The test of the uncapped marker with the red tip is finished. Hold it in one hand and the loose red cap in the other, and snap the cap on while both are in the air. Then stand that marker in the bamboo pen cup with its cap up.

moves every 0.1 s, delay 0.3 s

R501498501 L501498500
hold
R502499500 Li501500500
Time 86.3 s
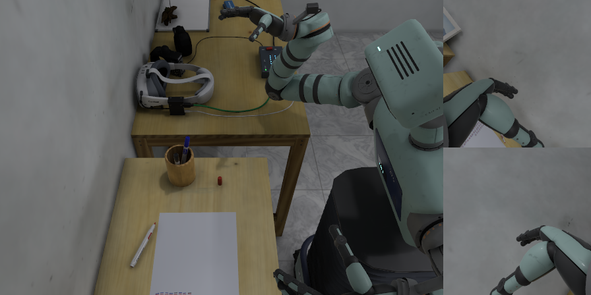C549 R508605434426494433435484574081t513490603i520589604m505590605e545680472 L529613302441494581580478556081t513510603i520411604m505411605e624646239

R502499500 Lm501500500
Li502500500m502500500
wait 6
Ri501500500
Rm501500500
Ri502500500m502500500
hold
hold
hold
hold
R501499500i500499500
R498503497502499499500t500506501i500491501m500494500
R495509492505499497500t500511501i500486501m500488500
R489517485508498494500t500512501i500486501m500488500
R484524480511497491500t500512500i500488500m500488500
R481528477514496490500t500511500i500489500m500488500
R481530475515496490500t500512500i500489500m500488500
R481530475514496489500t500512500i500495500m500488500
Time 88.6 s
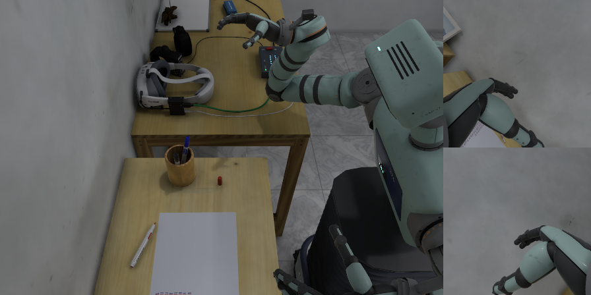C549 R505610430427503432432481571067t513499605i520576605m505580605e545681472 L529613302441494581580478556081t513510603i520411604m505411605e624646239

R480530474514495489500t500504500i500495500m500495500
R480530474515495489500t500503500m500495500
R480530474515496489500t500499500i500499500m500499500e491499487
R480530474514496490500t500510499i500495499m500494499
R479530474514496490500t500502500i500499500m500499500 L502499501
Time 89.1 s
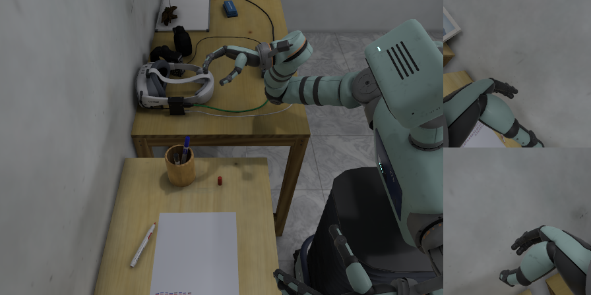C549 R492630414438538432422477559037t513514605i520563606m505564605e544681469 L529613302441494581580478556081t513510603i520411604m505411605e624646239

R479530474515496489500t500507499i500496499m500496499
R480530474515496489500t500498500i500502500m500502500
R480530474514496490500
R479530474514496490500
R479531473514496489500
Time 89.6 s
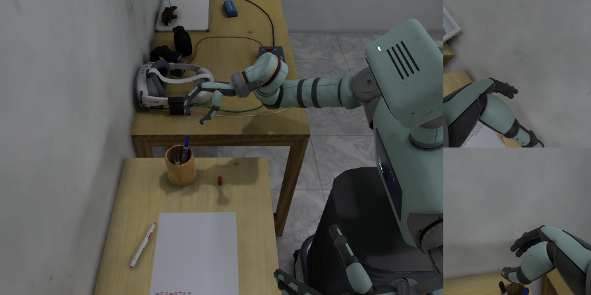C549 R482647401451565442415478547029t513519604i520560605m505560605e539680462 L529613302441494581580478556081t513510603i520411604m505411605e624646239

R479531473514496489500
R479530473514496490500
R479530473514496490500
R479530473515496490500
R479530473514496491500
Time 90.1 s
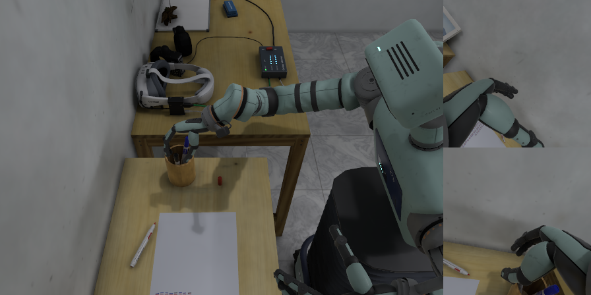C549 R469668384473589463407486534032t513517604i520562605m505562605e531675445 L529613302441494581580478556081t513510603i520411604m505411605e624646239

R480530474513496491500
R482527477512496492500
R487519483509497494500
R492511489506498496500
R497504495
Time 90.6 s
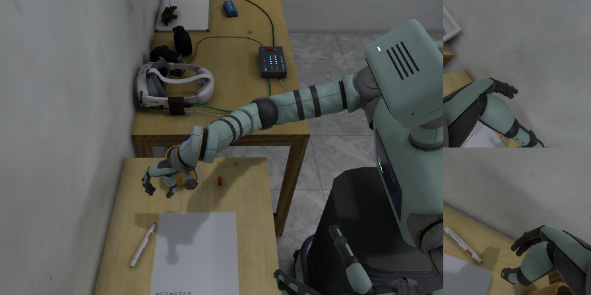C549 R459685371492599486403496525032t513517604i520562605m505562605e528669428 L529613302441494581580478556081t513510603i520411604m505411605e624646239

hold
R501498501500500501500
L501498501
R501499500t500503500i500498500m500498500
R500503497t500504500i500499500
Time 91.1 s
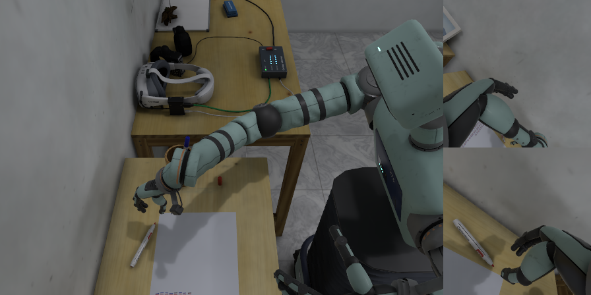C549 R455692365499600496402500521032t513517604i520562605m505562605e528663417 L530613302441494581580478556081t513510603i520411604m505411605e624646239

R497508493t501517496i499493499m500493498
R494514486t500502500i500497500m500497500
R493519482500500500500t501512497i500493499m500494499
R494520485t499494502i501501501m500501502
R496517490m500501501
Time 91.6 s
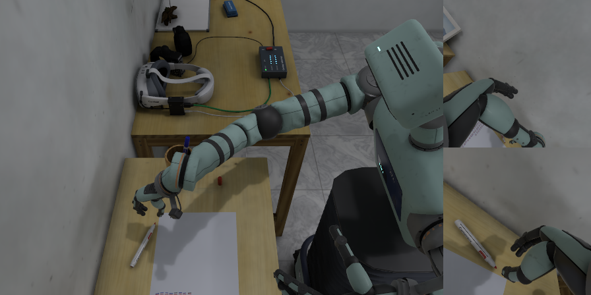C549 R454694363499600496402500521025t513522604i520560605m505559605e528663414 L529613302441494581580478556081t513510603i520411604m505411605e624646239

R499512496
R502509500
R502506502m500501500
R502503502
R503500501
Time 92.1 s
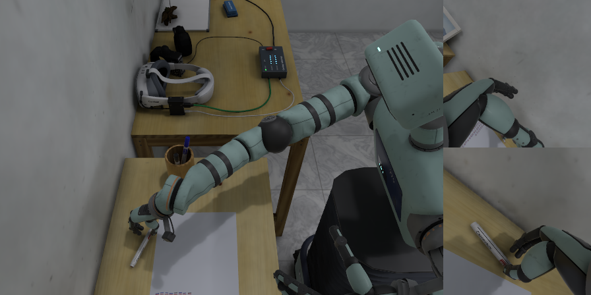C549 R450705356500600496402500521022t512523604i520558606m505557605e532659400 L529613302441494581580478556081t513510603i520411604m505411605e624646239

Rt501499500
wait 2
Rt501505500i500494500m500495500
hold
Ri500494500
Rt500505500i500493500m500495500
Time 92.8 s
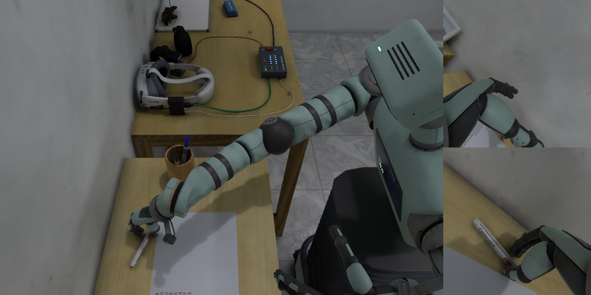C549 R450707356499600496402500521024t512521604i520558606m505558605e533660400 L530613302441494581580478556081t513510603i520411604m505411605e624646239

Rt500505500i500494500m500495500
R502500502t500505500i500493500
Rt500501500i499496499m500495500
Ri499498499m500495500
Rt500503499i499497499m500499500
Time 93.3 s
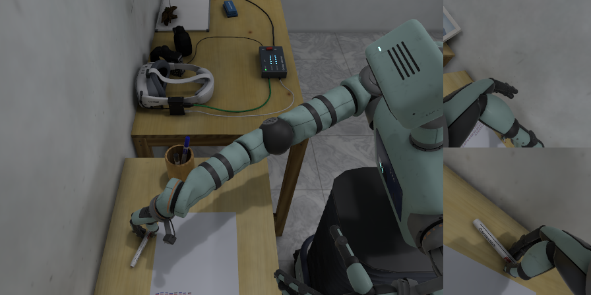C549 R450707356499600496402500521012t513526605i521550606m505551605e533660400 L530613302441494581580478556081t513510603i520411604m505411605e624646239

Rt501508498i499494499m500499499
Rt501513496i499492498m500498498
Rt501512497
Rm500497498
hold
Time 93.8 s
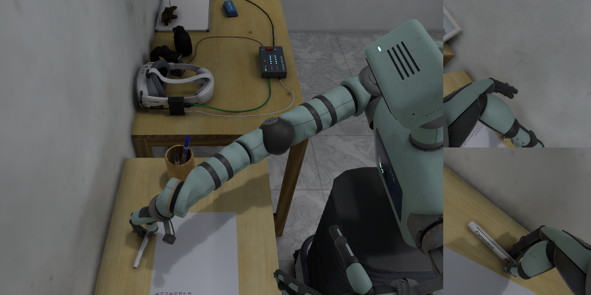C549 R450707356499600496402500521009t512526605i520548606m505548605e533659399 L530613302441494581580478556081t513510603i520411604m505411605e624646239

hold
R502498501
R501496501500500500500
R502494501
R504491502
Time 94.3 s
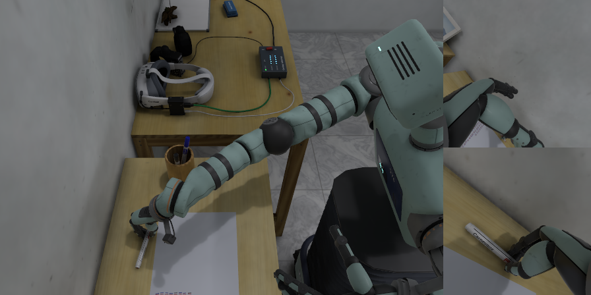C549 R450707356499600496402500521008t512527605i521547606m506548605e533659399 L530613302441494581580478556081t513510603i520411604m505411605e624646239

R505487503
R506484503
R509479504
R513474506t503511497i498494498
R520473506e493506523
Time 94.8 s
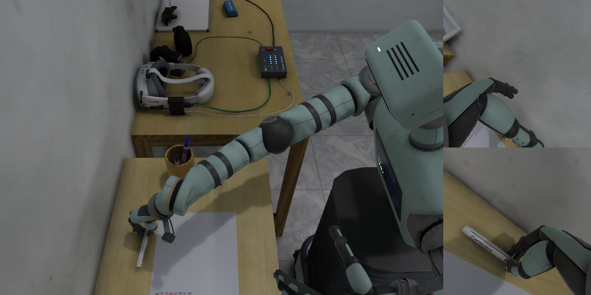C549 R450704356499600496402500521008t512528605i521547606m506549605e532659400 L529613302441494581580478556081t513510603i520411604m505411605e624646239

R525475506
R524483505
R519489504
R511494502
hold
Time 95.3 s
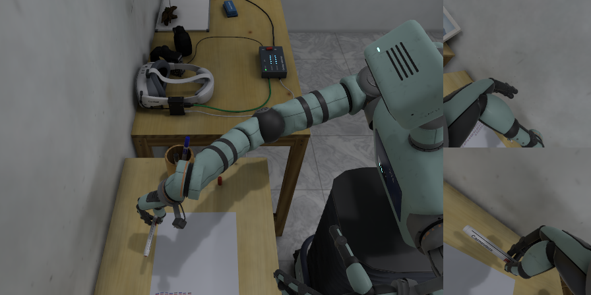C549 R458691358498600496402499521008t512528605i520547606m506549605e529663412 L529613302441494581580478556081t513510603i520411604m505411605e624646239

hold
hold
hold
hold
R503497501
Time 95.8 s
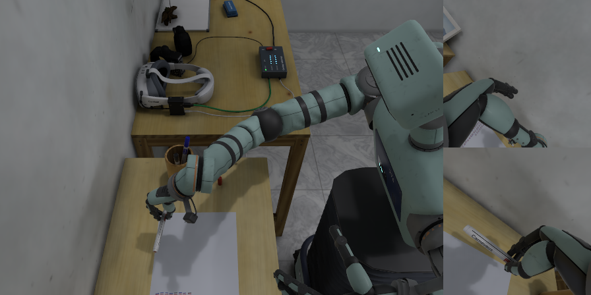C549 R463689359499600496402500521008t512528605i520547606m506549605e529665415 L529613302441494581580478556081t513510603i520411604m505411605e624646239

hold
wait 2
R502492501t504511497m499496499e504498496 L503493501e498497499
R503482501500500501500e510492490 L504484501500500501500e497492498
R503475501e515483487 L505476501e497484498
R503472501500500501500e516477485 L505472501500500501500e496478498
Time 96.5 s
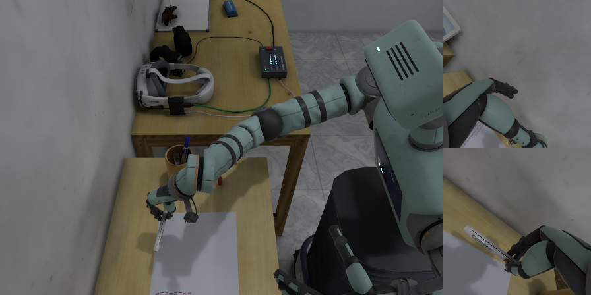C549 R463688359499600496402500521008t512528605i520547606m506549605e529665415 L529613302441494581580478556081t513510603i520411604m505411605e624646239

R503472501e515475485 L503473501e495477498
R501478502e514474487 L500477501e497477499
R500482501e513473489 L498481501e498477499
R500483501e513473489 L499482501e498479499
R501486502e513474488 L499485501500500499500e498482499
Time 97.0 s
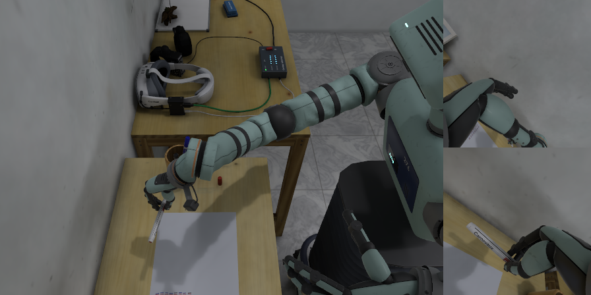C549 R464674359498600496402499521008t513528605i520547606m505548605e537653407 L531600302442493581580479556081t513510603i520411604m505411605e623635238

R501493501500500500500e512478488 L499491501e498487499
R501500501e507490491 L499497501499499499500e497496500
R501502501500500500500t501511497e502499496 L499500501
Re499500499
hold
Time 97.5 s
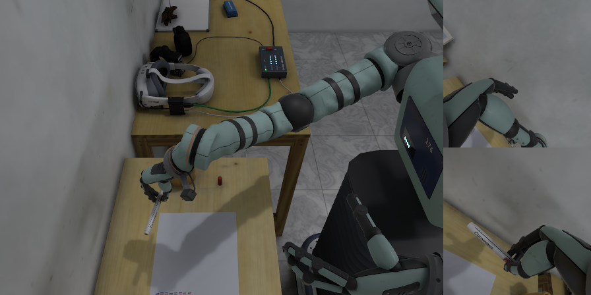C549 R463668359499600496402499521008t513528605i520547606m505548605e544642402 L530593302442493581580478556081t513510603i520411604m505411605e622627237

hold
R506495502500500502500 L502503505500502499500t500496501i500508501m500505500
R511496503500499504500 L498512508501503498500t500490501i500513501m500511500
R516498503501498507500e503527516 L492524513501505496500t500489501i500514501m500512500
R521498504501497510500e504530522 L488533518500507495500t500487500i500511500m500512500
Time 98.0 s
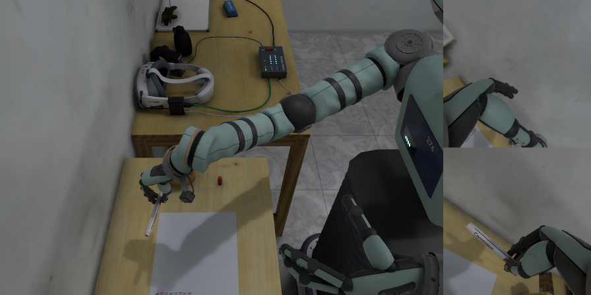C549 R463669359499600496402500521008t513528605i520547606m505548605e543642402 L529594302441494581580478556081t513510603i520411604m505411605e621628237

R524498504501496512500e506530524 L487539521500508494500t500489500i500511500m500512500
R526497504501496512500e506526524 L488541522501509493500t500488500i500511500m500512500
R527498504501496511500e505521525 L487542521501509493500t500487500i500511500m500512500
R527498503501496512500e504516525 L486542520501508493500t500495500i500501500m500502500e476500501
R526498503501496512500e504512525 L486542521500508493500t501482497i499507498m500507498e472516503
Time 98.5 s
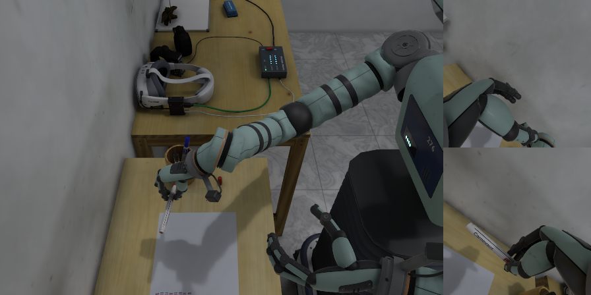C549 R471668360482598497403483517008t513528605i520547606m505548605e546657411 L524609309450497587583471547056t513496604i520429606m505426605e618627237

R526499504502496511500e505512522 L486542521500509493500t500499500i500502500m500504500e469528505
R526499504502496511500 L486542522500509492500t500499500i500501500m500503500e470527507
R526498504501496512500 L486542522501509492500t501489498i500508499m500507499e471521508
R526498504501496512500e512516514 L487542522501509493500t500501500i501500500m500501500e472517509
R525499504501496512500 L487542522500508493500t500490498i500505499m500505499e471516511
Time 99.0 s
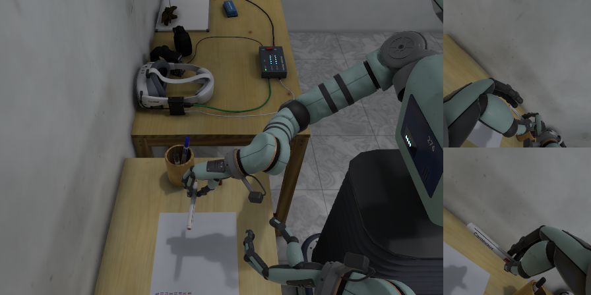C549 R485667362460592497409460509008t513528605i520547606m505548605e549668425 L516634321465500594586459532027t513479604i519440605m505438604e605633238

R524498504501496512500 L487540521500508493500t499507501i500496501m500497501
R522499504501497511500 L487537519500508494500m500498501
R517498502501497508500 L490527514500506496500
R511498502501498505500 L495517510499503497500
R506499502 L498507505499501498500t500501500
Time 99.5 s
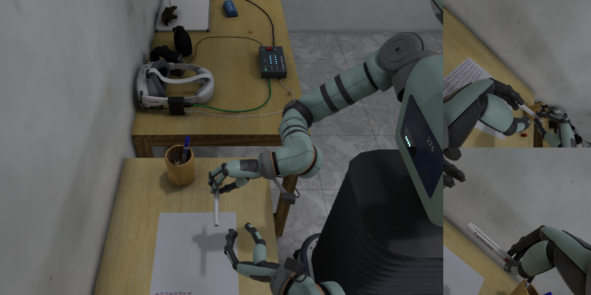C549 R498666364440580494420440501008t513528605i520547606m505548605e555676435 L508658333482501598583447516020t513475603i520443605m505442604e590644244

R503499501 L500500502
hold
hold
hold
hold
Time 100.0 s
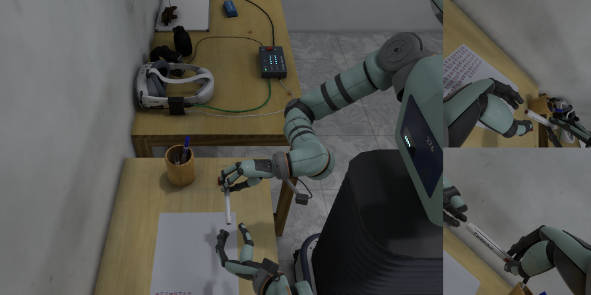C549 R503666365434574493426433498008t513528605i520547606m505548605e557677438 L505667337488502599581443511030t512482604i520440606m505440605e583646247

R500498501 L502498502
L502497502
R500498501 L502497502
hold
hold
L500499504501501500500
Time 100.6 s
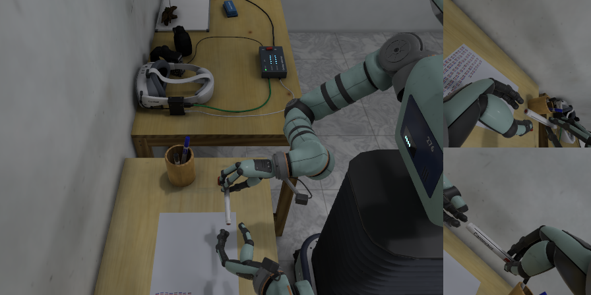C549 R502666365434575493425433498008t513528605i520547606m505548605e556677438 L505667337488502599581443511030t512482604i520440606m505440605e584646247

L498500508502502500500
L496500515502503501500
L496500521502504501500
L497500523
L499499525501501500500
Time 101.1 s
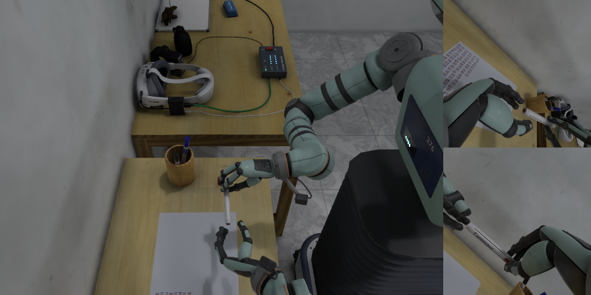C549 R502666365434574493425433498008t513528605i520547606m505548605e556677438 L504667341491499600582443507030t512482604i520440606m505440605e581648249

L500497525
L501497523
L501497518
L501497513
L501498509
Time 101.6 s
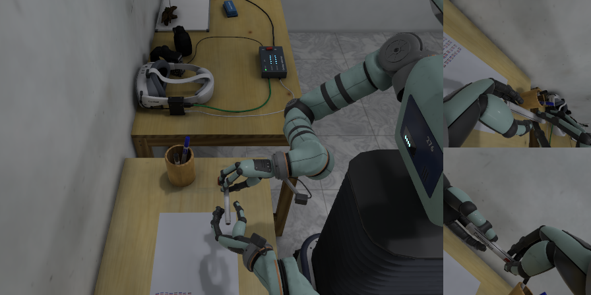C549 R502666365434575493425433498008t513528605i520547606m505548605e556677438 L502668353494498600582443504030t512482604i520439606m505440605e574657256

L501499506
L501499503
hold
hold
Lt500498500i500504500m500503500
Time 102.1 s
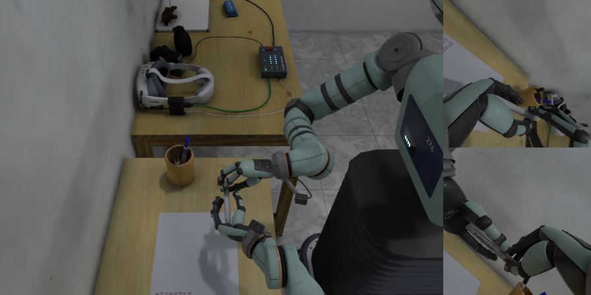C549 R502666365434574493425433498008t512528605i520547606m505548605e556677438 L502667358493498600582443504030t512482604i520440606m505440605e573660259

Lt500496500i500506500m500505500
Lm500505500
Lt500496501i500506500m500505500
Lt500497501i500506500m500505500
Lt500496500i500506500m500505500
Lt500494500i500506500m500506500
Lt500493500i500506500m500506500
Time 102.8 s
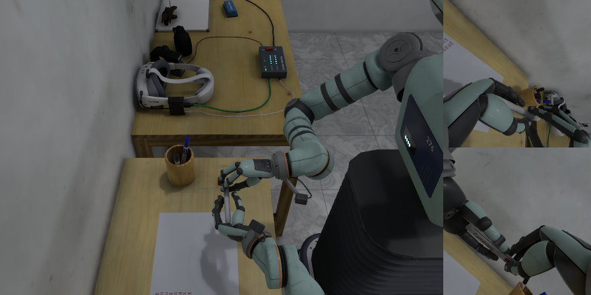C549 R502666365434575493425433498008t512528605i520547606m505548605e556677438 L502667358493498600582443504019t513478605i520446606m505445605e573661259

Rt501510497 Li500507500m500506500
Lt500494499i500501499m500500499
R501499501 Li499504498m500503498
Lt501489496i499506497m500506497
Lt502484494i498509497m499510496
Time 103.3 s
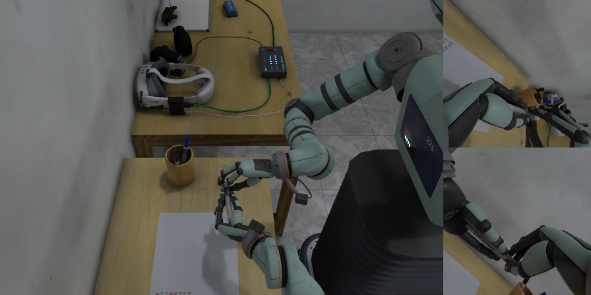C549 R502666365434574493425433498008t512528605i520547606m505549605e556677438 L502668358493498600582443504007t513472605i520453607m505452606e573661259

Li498509497
Lt502484494i498509497m499510495
L502498501m500510495
Lt501489496i498505498m500508496
Li498505498
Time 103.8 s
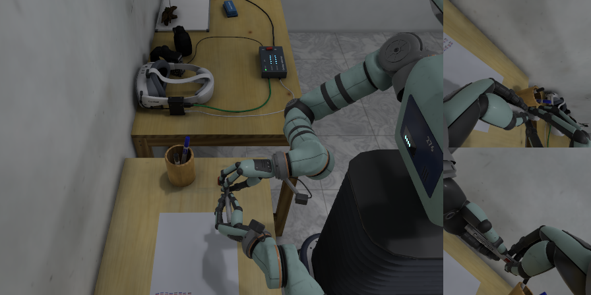C549 R502666365434575493425433498008t512528605i520547606m505549605e556677438 L502668358493498600582443504003t513469604i520455605m505452606e573661260

hold
Rt502508498i499495498m500497498
Rt501503499i500498499m500499499
Rt500499500i500501500m500501500
Rt500499500i500502500m500502500
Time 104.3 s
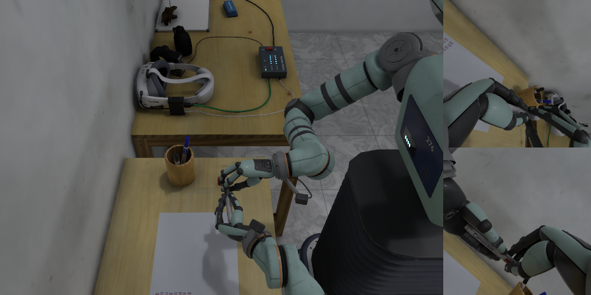C549 R502666365434575493425433498008t512527605i520547606m505549605e556677438 L502667358493498600582443504004t513470604i520455606m505452606e573661260

Rt500498500i499502500m500502500
Rt500498500i499503500m500503500
Rt500495500i499507500m500505501
Rt501491499i500512499m500510500
Rt501493499
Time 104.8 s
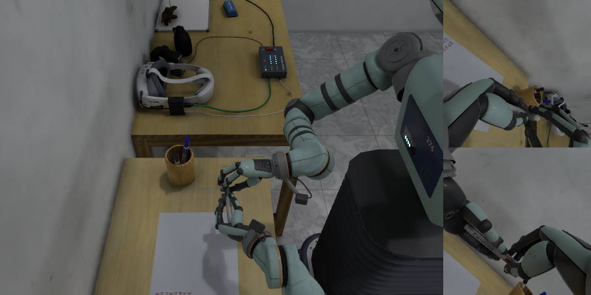C549 R502666365434575493425433498012t512525605i520549606m505551605e556677438 L502667358493498600582443504003t513470604i520456605m505452606e573661260

Rt501496499
Ri500502500
hold
hold
hold
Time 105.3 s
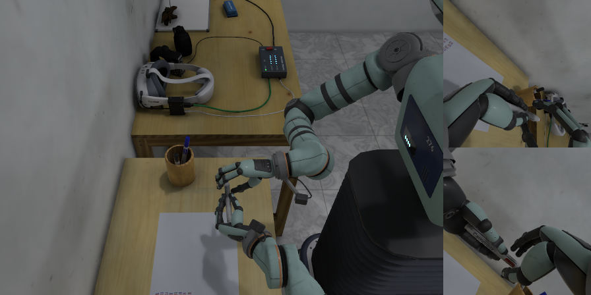C549 R502666365434574493425433498031t513518604i520561605m505561605e556677438 L502667358493498600582443504003t513470604i520456605m505452606e573661259

R504495501
R508490502
R512486507
R514483514i500501500m500501500e503501506
R512487523500500499500e505501515
R507495532500501496500e508503521
R500509533500502490500e510506520
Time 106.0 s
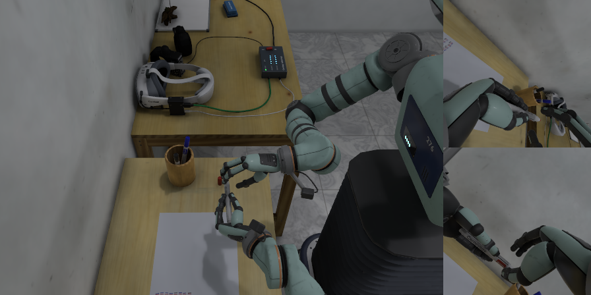C549 R506662367434575493425434498031t513518604i520561605m505561605e557678437 L502667358493498600582443504003t513470604i520456605m505452606e573661259

R493521531501502484500e511507517
R489529529501503481500e511506513
R488533527501504479500e509505509
R488534527501504478500e507503507
R488535526501503478500e504501507
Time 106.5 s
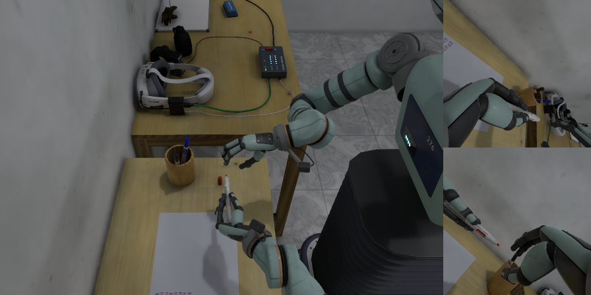C549 R505669385452588495412452500032t513518604i520562606m505562605e563681449 L502667358493498600582443504003t513470604i520456605m505452606e573660260

R488534525501503479500
R489531523501503481500
R492523518501502486500
R495514512500501491500
R498505506500501496500
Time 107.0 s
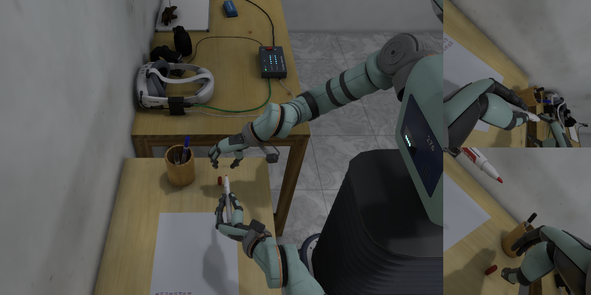C549 R500688398488599499401488505032t513518604i520562606m505562605e566682452 L502667358493498600582443504003t513470604i520456605m505452606e573661260

hold
hold
hold
hold
hold
R501499499
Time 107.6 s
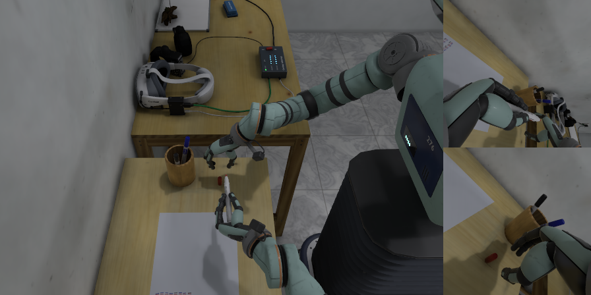C549 R498694402500600500400500506032t513518604i520562606m505562605e565682452 L502667358493498600582443504003t513470604i520456605m505452606e573660260

hold
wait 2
R501500498
R500502495
R498506493
R497508492
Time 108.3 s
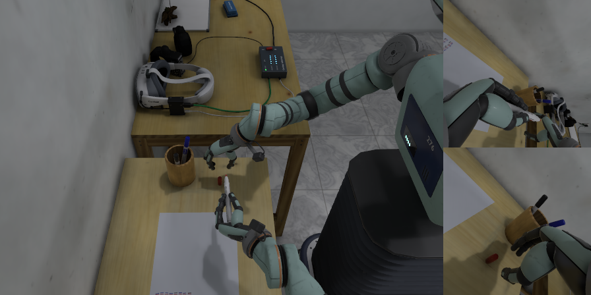C549 R498694402499600500400499506032t513518604i520562606m505562605e565682452 L502667358493498600582443504003t513470604i520456605m505452606e573660260

R498510493
R500510496500500500500
R501510499
R501509500
R501507501
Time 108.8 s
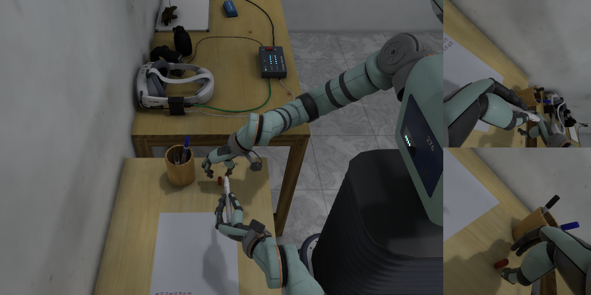C549 R497699398500600500400500506032t513518604i520562606m505562605e565682450 L502667358493498600582443504003t513470604i520456605m505452606e573660260

R501504501
hold
hold
hold
Rt500504501i500494500m500495500
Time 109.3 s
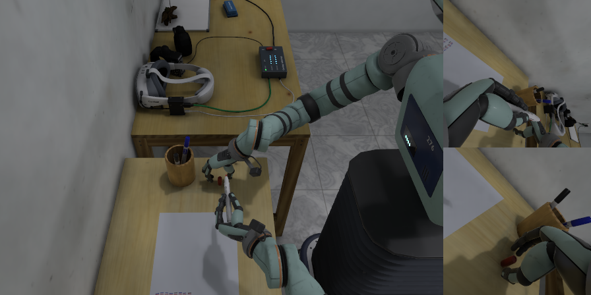C549 R497704397500600500400500506032t513518604i520562606m505562605e566683450 L502667358493498600582443504003t513470604i520456605m505452606e573660260

hold
Rt500504500i500494500m500495500
Rt500505500i500494500m500495500
Rt500505500i500494500m500495500
Ri500494500m500495500
Rt500505500i500494500m500495500
Rt500505500i500494500m500495500
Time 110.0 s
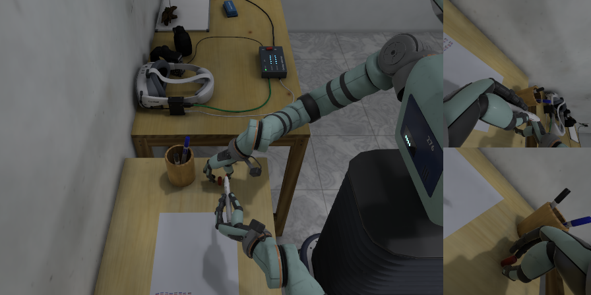C549 R497704397500600500400500506021t513522605i520555606m505556605e566683450 L502667358493498600582443504003t513470604i520456605m505452606e573660260

Rt500505500i500494500m500495500
Rt500501500i500498500m500495500
Ri500499499m500495500
Rm500495500
Rt501507498i499495499m500499499
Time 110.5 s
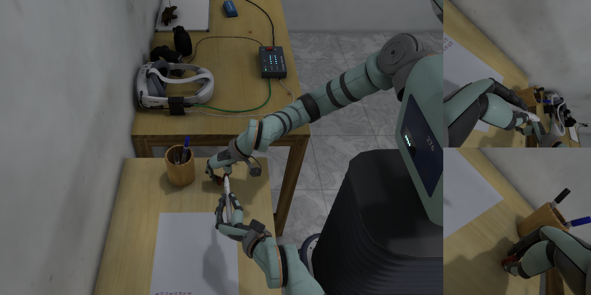C549 R497703397500600500400500506008t512528605i520547606m505548605e566683450 L502667358493498600582443504003t513470604i520456605m505452606e573660260

Rt501514496i498492498m500498498
Rt501516495i498491497m500497497
Rt501514496m500495497
Rt502513496
Rt503513496
